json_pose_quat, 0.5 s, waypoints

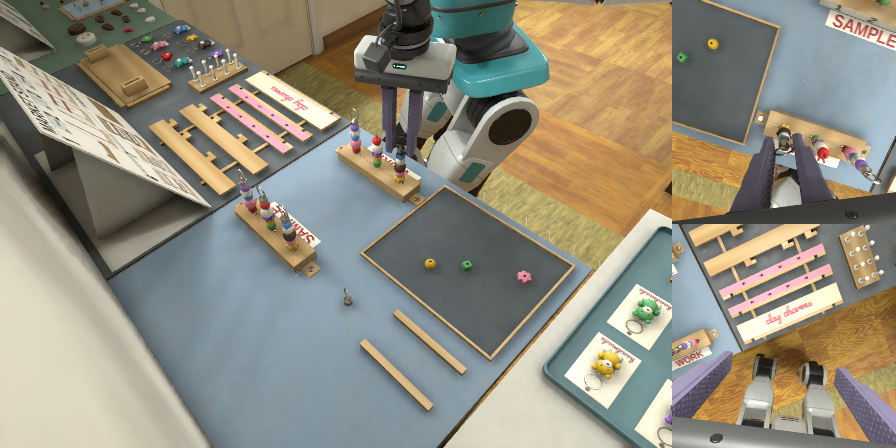R 367 69 262, 0 0 -100, 0 -100 0, 128. L 261 386 102, 0 0 -100, 85 -52 0, 23. Base. Camera 423 913 565, -5 -64 -77, -98 18 -8
{"right": {"position": [0.367, 0.069, 0.262], "rotation": [0.000, -1.000, 0.000, -0.001], "gripper": 0.128}, "left": {"position": [0.261, 0.386, 0.102], "rotation": [0.000, -0.872, -0.490, 0.001], "gripper": 0.023}, "base": [0.000, 0.000, 0.000]}

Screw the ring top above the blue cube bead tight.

{"left": {"rotation": [-0.001, -0.999, 0.051, 0.004], "gripper": 0.015}}
